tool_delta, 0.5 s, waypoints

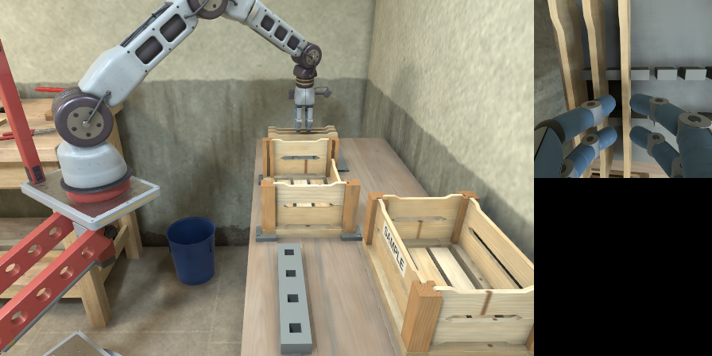R 122 439 1253, 0 99 12, 0 12 -99, 13, tips 18 -14 147, 18 14 146, -18 14 147, -18 -15 147. Base. Camera 522, -1 46 89, 100 1 0

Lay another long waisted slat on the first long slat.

R500504532499500500500t500501500i500500500m500500500r500500500 B500500500
